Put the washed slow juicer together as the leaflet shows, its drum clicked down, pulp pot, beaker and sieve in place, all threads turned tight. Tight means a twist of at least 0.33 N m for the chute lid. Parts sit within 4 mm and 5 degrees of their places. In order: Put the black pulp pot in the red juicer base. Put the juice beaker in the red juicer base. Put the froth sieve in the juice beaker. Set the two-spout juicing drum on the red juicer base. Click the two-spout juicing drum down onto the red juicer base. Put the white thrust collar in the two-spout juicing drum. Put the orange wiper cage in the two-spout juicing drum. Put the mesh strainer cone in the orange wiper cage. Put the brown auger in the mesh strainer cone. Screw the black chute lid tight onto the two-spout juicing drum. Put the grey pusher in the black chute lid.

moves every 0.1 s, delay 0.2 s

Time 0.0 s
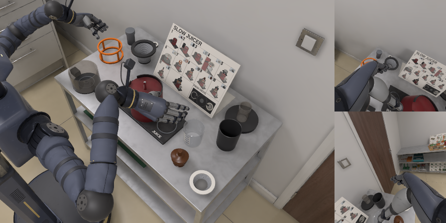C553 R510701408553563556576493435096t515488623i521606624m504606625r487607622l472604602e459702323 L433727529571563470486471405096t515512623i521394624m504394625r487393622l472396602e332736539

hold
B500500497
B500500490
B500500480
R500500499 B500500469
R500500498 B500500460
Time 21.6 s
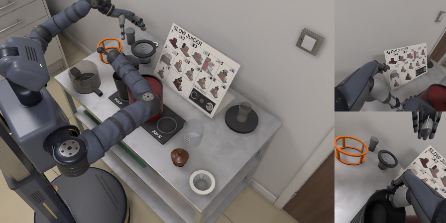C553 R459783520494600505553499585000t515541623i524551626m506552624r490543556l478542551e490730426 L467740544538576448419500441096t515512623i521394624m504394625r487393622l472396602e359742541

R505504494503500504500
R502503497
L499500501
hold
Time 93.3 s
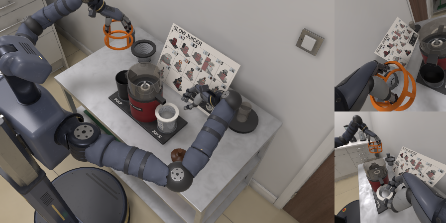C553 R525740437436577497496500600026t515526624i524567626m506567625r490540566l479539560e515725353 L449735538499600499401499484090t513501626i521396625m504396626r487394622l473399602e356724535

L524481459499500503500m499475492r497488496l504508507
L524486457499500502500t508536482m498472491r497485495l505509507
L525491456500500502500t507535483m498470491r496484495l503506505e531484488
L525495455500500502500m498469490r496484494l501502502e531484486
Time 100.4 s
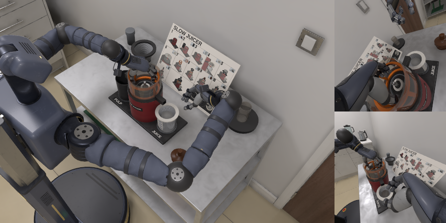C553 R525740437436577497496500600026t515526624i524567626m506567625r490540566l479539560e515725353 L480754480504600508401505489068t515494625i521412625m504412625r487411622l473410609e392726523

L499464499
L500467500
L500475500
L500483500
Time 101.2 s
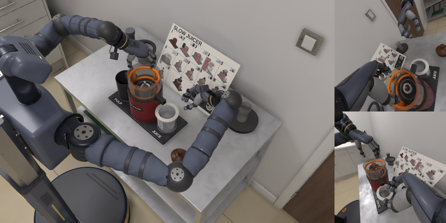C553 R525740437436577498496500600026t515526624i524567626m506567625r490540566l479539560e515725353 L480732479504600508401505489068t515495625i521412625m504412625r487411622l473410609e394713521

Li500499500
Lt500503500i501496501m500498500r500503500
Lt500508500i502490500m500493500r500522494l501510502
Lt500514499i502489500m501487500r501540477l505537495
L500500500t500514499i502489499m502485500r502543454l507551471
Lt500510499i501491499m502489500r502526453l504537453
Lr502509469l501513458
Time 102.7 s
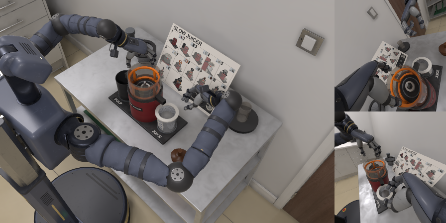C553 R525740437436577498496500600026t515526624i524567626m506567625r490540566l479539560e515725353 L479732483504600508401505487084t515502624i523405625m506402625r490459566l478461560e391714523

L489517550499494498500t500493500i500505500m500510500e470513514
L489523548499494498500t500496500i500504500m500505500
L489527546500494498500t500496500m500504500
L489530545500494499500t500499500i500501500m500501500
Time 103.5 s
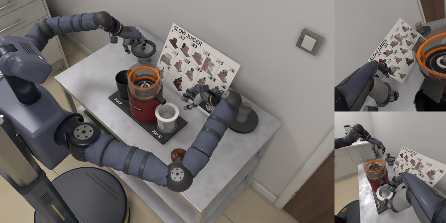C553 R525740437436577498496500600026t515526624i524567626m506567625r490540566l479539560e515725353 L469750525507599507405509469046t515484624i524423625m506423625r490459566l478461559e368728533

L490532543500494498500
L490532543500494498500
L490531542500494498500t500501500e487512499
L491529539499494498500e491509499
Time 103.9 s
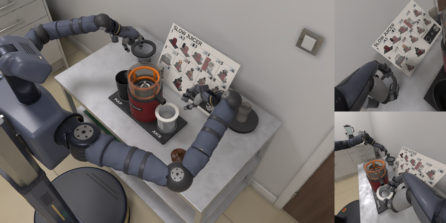C553 R525740437436577498496500600026t515526624i524567626m506567625r490540566l479539560e515725353 L465764544510599507409512461046t515483624i524423625m506422625r490460566l479461560e359737534

L492526535500495499500
L494520527500496499500
L496513517
L498506508
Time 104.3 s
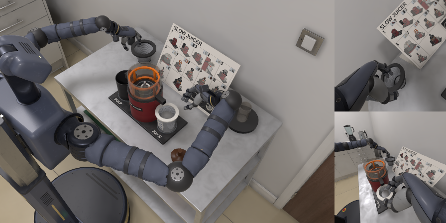C553 R525740437436577498496500600026t515526624i524567626m506567625r490540566l479539560e515725353 L461777561511599507412513453047t515484624i523423625m506422625r490460566l478461560e356741533

hold
hold
L500499499
hold
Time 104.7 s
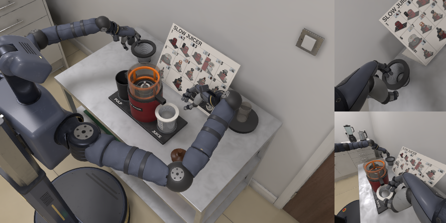C553 R525740437436577498496500600026t515526624i524567626m506567625r490540566l479539560e515725353 L460780566512599507413514452047t515484624i523423625m506422625r490460566l478461560e355743533

Lt500498500i500502500m500501500
L500505500t500495500i500505500m500505500
L501513500
L502518499t500495500i500505500m500504500
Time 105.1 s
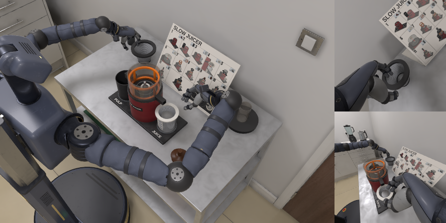C553 R525740437436577498496500600026t515526624i524567626m506567625r490540566l479539560e515725353 L460780566512599507413514452046t515483624i523424625m506422625r490460566l478461560e355743533

L503519500t500496500i500505500m500504500
L502516501500499499500t500496500i500505500m500504500
L501512500t500496500i500505500m500504500
L500506500t500496500i500505500m500504500
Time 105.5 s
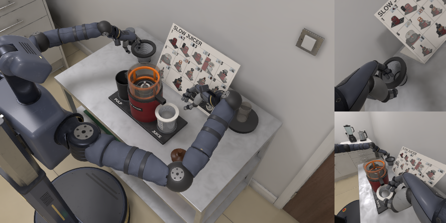C553 R525740437436577498496500600026t515526624i524567626m506567625r490540566l479539560e515725353 L461788566512599507413514452034t515478624i523430625m506428625r490460566l478461560e356746532

Lt500496500i500505500m500504500
Lt500496500i500505500m500504500
Lt500496500i500505500m500504500
Lt500495500i500505500m500504500
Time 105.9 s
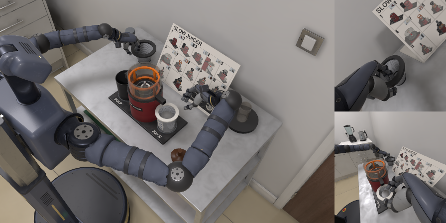C553 R525740437436577498496500600026t515526624i524567626m506567625r490540566l479539560e515725353 L461790566513599507414514451024t515473624i523436625m506433625r490460566l478461560e356748532

Lt499496500i500500499m500504500
Lt499500500i500499500m500504500
Lm500504501
Lt501491498i499505499m500503499
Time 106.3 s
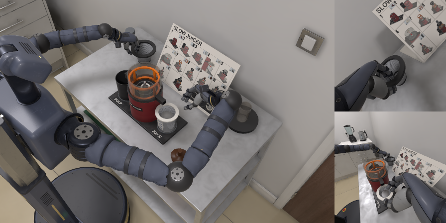C553 R525740437436577498496500600026t515526624i524567626m506567625r490540566l479539560e515725353 L461790566513599507414514451017t515470625i524439625m506438625r490460566l478461560e356747532

Lt502477492i498511496m500508495r500500497l501500498
Lt504466486i498516494m499513492
L500493500t504467485i498516494m499515492r500500497l501500497
L500483499r500500497
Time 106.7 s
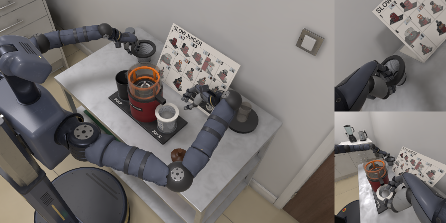C553 R525740437436577498496500600026t515526624i524567626m506567625r490540566l479539560e515725353 L461790566512599507414514451013t515467624i523440625m507439625r490460564l479461559e356747532

L500471494500501500500t504469486r500500497l501500498
L501462487500502500500i497517493r500500497l500500498e498481505
L501459479500503500500r500500497l500500498
L502460471500504500500
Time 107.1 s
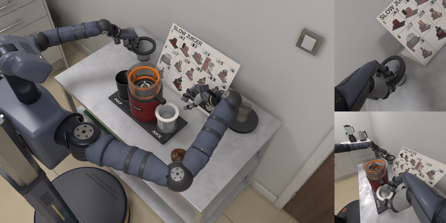C553 R525740438436577497496500600026t515526624i524567626m506567625r490540566l479539560e515725353 L461782565512599507413514452012t515466624i524440625m507439625r490460561l479461556e356745532

L502461466500504500500r500499497l500499498
L502461465500504500500
L502462466500504500500
L502462465500505500500r499499499l500499498
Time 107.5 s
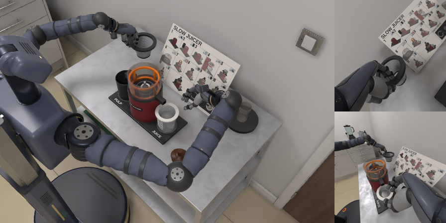C553 R525740437436577497496500600026t515526624i524567626m506567625r490540566l479539560e515725353 L462764552513599506411514457012t515466624i524440625m507439625r490459558l479460553e355738534

L502462465500505500500
L502462466500505500500e510481500
Re500501500 L502461466499504500500t505469486r500498499l500499499e511478500
L502462465499504500500e511479499
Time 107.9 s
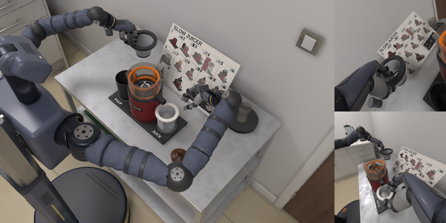C553 R525740438436577497496500600026t515526624i524567626m506567625r490540566l479539560e515725353 L463748537513599506408514463012t515466624i524440625m507439625r490459557l478459551e358731535

L502463465500505500500e513480498
L503461466500505500500e516476496
L502462466500504500500
L501461466500504500500
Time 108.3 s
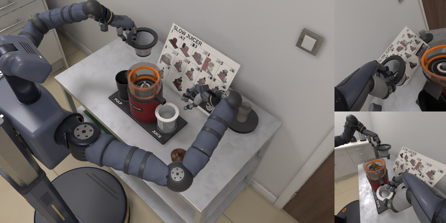C553 R525740438436577498496500600026t515526624i524567626m506567625r490540566l479539560e515725353 L464732522513599505406514469012t516466624i524440625m507439625r490457556l478458551e363722534

L502464463500504500500
L502470460500505500500
L502482456500505500500
L503495453500505500500
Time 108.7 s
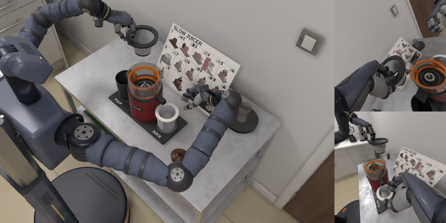C553 R525740438436577498496500600026t515526624i524567626m506567625r490540566l479539560e515726353 L465716506513599504404514475012t516466624i524440625m507439625r490457556l478458551e371711531

L503506454500504500500
L502512459499504499500
L501515472499503499500
L500517485
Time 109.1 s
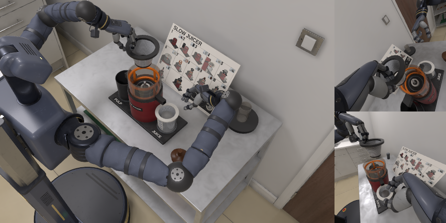C553 R525740437436577497496500600026t515526624i524567626m506567625r490540566l479539560e515726353 L466715486513599503403514482012t516466624i524440625m507439625r490457556l478458551e380706527

L500512495
hold
L500500500
hold
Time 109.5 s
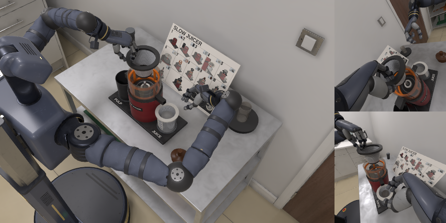C553 R525740438436577497496500600026t515526624i524567626m506567625r490540566l479539560e515726353 L467721480514599502402514484012t516466624i524440625m507439625r490457556l478458551e383709527

hold
L499507500500500502500
L499517500499500504500e499504502
L499525500498500505500
L499528500498500505500
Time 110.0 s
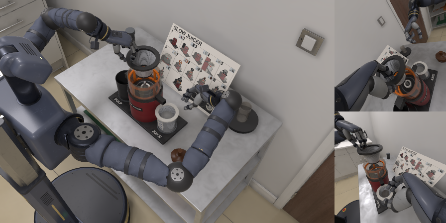C553 R525740437436577498496500600026t515526624i524567626m506567625r490540566l479539560e515726353 L467722480513599502402513484012t516466624i524440625m507439625r490457556l478458551e383709527

L499527500498500505500
L499523500498500505500
L499517500
L499512500
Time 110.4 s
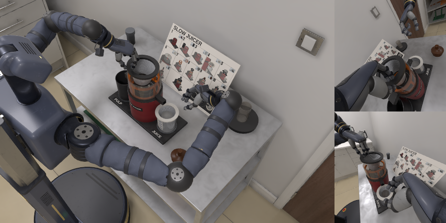C553 R525740437436577497496500600026t515526624i524567626m506567625r490540566l479539560e515725353 L466732480506600499402506483012t516466624i524440625m507439625r490457556l478458551e383714528

L500509500500500500500
L501506500
L503503500
L506501501
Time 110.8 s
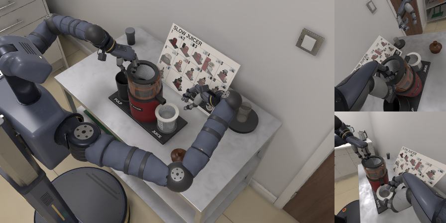C553 R525740437436577498496500600026t515526624i524567626m506567625r490540566l479539560e515725353 L466740480502600498401502483012t516466624i524440625m507439625r490457556l478458551e383718528

L504503501501500497500
L500507500501500493500
L499506500501500493500
L500503500
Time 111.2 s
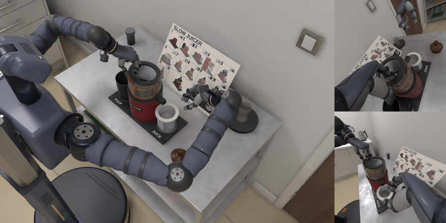C553 R525740437436577498496500600026t515526624i524567626m506567625r490540566l479539560e515725353 L467741480503600498401503483012t516467624i524440625m507440625r490457556l478458551e384719528

hold
hold
Lt505472488i497515494m499514493
Lt502487496i498507498m499506497
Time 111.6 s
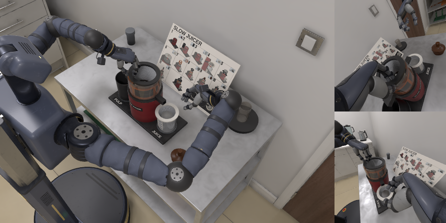C553 R525740437436577498496500600026t515526624i524567626m506567625r490540566l479539560e515725353 L467743480509600499402509483012t515467624i524440625m507440625r490457556l478458551e382721529

L501501500t500501500i500499500m500499500
Lt500502500i500498500m500498500
Lt500502500i501497500m500497500
Lt500502500i500496500m500496500
Lt500506500i500494500m500495500r500501502l500501501
Lt500506500r500502506l501503503
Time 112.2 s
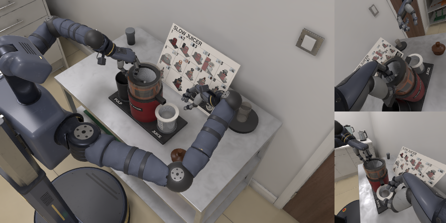C553 R525740437436577498496500600026t515526624i524567626m506567625r490540566l479539560e515725353 L468743480509600499402509483017t515470624i524438625m507438625r490457556l478458551e382721529

Lt500506500r500501504l500502504
L498499500t500502500m499499500r500503504l501502506
L493496496502498499500t500499500r500502504
L488494491504497497500l501500504
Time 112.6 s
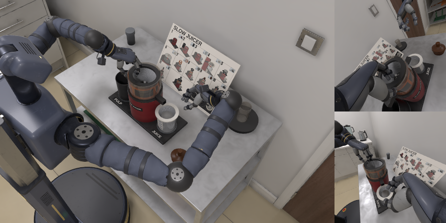C553 R525740437436577498496500600026t515526624i524567626m506567625r490540566l479539560e515725353 L468743480509600499402509483028t515476624i524432625m507433625r490459560l478460553e382721529

L487499489505497497500l500500502
L490505490504498498500r500500502l500500502
L495508495502499499500
L500508499r500499501
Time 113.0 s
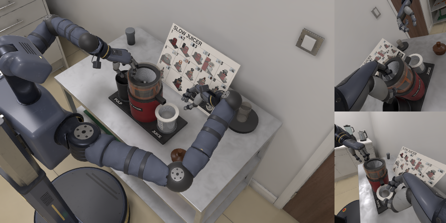C553 R525740437436577498496500600026t515526624i524567626m506567625r490540566l479539560e515725353 L464742477512599504403513481028t515475624i524432625m506432625r490461564l479461558e381719529

L502509501i499499500r500499501
L502509501
L501505500
hold
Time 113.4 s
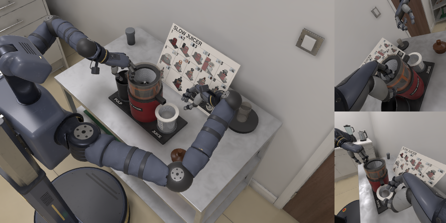C553 R525740437436577498496500600026t515526624i524567626m506567625r490540566l479539560e515725353 L463745476513599506403514480028t515475624i524432625m506432625r490460566l478461560e382721529

hold
Li501498501
R500501500t500496500i500504500m500504500 L500502501
R500504497501497498500t500489500i500511500m500510500 L500493501
R499508494503493496500t500490500i500510500 L500483502i501497501
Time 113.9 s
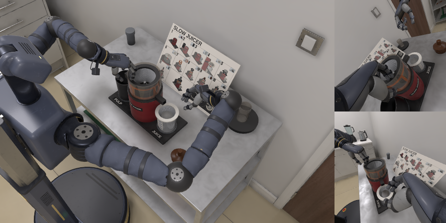C553 R525740437436577498496500600026t515526624i524567626m506567625r490540566l479539560e515725353 L463746476514599506403515480027t515475624i523433625m506432625r490460566l478461560e382721529

R498512491504490493500 L496474506498499499500i500499500e493486502
R496516489505488492500 L490473512495498496500i500501500e479491508
R495518488505486491500 L481488524491497493500
R495518487505485490500 L475507534488497491500
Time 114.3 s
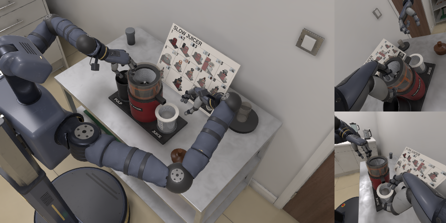C553 R525744435441581495487497599045t515517625i524577626m506577625r490540566l479539560e515726352 L463739477514599505403515479029t515475624i524430626m506432625r490460566l478461560e381718529

R495518488505485490500 L472517539486497490500
R496518488505486491500 L472519538486496490500
R496518486505486491500 L473519536486496490500
R496518485506486491500 L473519536487497489500
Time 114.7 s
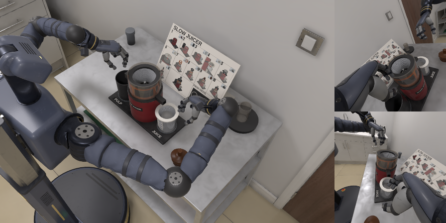C553 R524752429455589490466493594047t515516624i524578626m506577625r490540566l479539560e513726349 L453739490526596490407523472028t515475624i524432626m506432625r490460566l478461560e358728535

R496519486506486491500 L473519537487497489500
R496519487505486490500 L473519537486496490500
R496519486505485490500 L474519535486496490500
R496518486506485491500 L477517531488497491500
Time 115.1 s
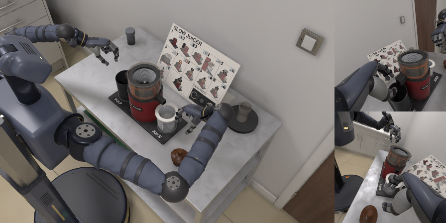C553 R523760423469595490446491583047t515516624i524578626m506577625r490540566l479539560e511726344 L442747505542587473413531462028t515475624i524432626m506432625r490460566l478461560e327740531

R496519486505486491500 L482513524491497493500
R497519486505486491500 L488509518494498495500
R497519486505486491500 L494505509497499497500
R496517487505487492500 L498502503
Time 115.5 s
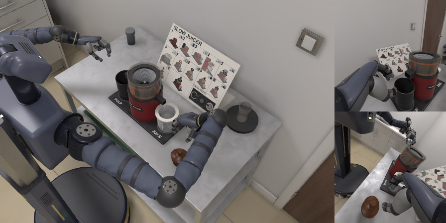C553 R521769417485599493428494569047t515516624i524578626m506577625r490540566l479539560e509725340 L433754518554574461419534452028t515475624i524432626m506432625r490460566l478461560e308740522

R497513490504490494500 L500500500
R498509493503493496500
hold
R500501499500499499500
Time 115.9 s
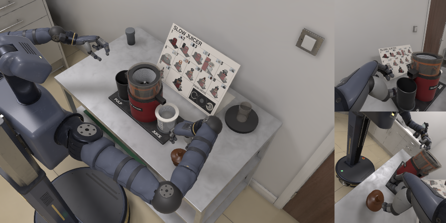C553 R521776412498600499416499554047t515516624i524578626m506577625r490540566l479539560e506724335 L431755520557572460421535450028t515475624i524432626m506432625r490460566l478461560e305740520

hold
hold
R500510500t500506500i500495500m500495500
R500519500500501500500
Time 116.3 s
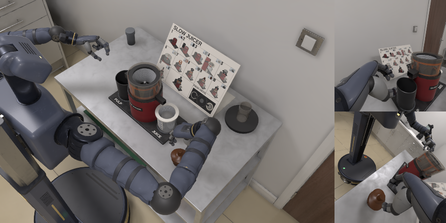C553 R521777411500600500414500551047t515516624i524578626m506577625r490540566l479539560e505724335 L431755520557572460421535450028t515475624i524432626m506432625r490460566l478461560e305740520

R501524500t500506500i500495500m500495500
R501524500t500505500i500494500m500495500
R500520500t500504500i500494500m500495500
R500513499t500504500i500494500m500495500
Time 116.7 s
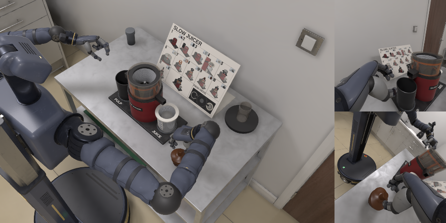C553 R521784411500600500414500551036t515521625i524573626m506573625r490540566l479539560e506724335 L431755520557572460421535450028t515475624i524432626m506432625r490460566l478461560e305740520

R499506499t500505500i500494500m500495500
R499502500t500505500i500494500m500495500
Rt500505500i500494500m500495500
Rt500505500i500494500m500495500
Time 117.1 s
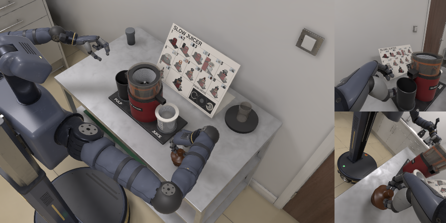C553 R521790411500600500414500551025t515526625i524566626m506567625r490540566l479539560e506725336 L431755520557572460421535450028t515475624i524432626m506432625r490460566l478461560e305740520

Rt500505500i500494500m501495500
Rt500504499i499497499m500498499
Rt501512496i498494497m500495497r500500498l500501498
Rt502520493i498491496m499492496r500500497l500500497
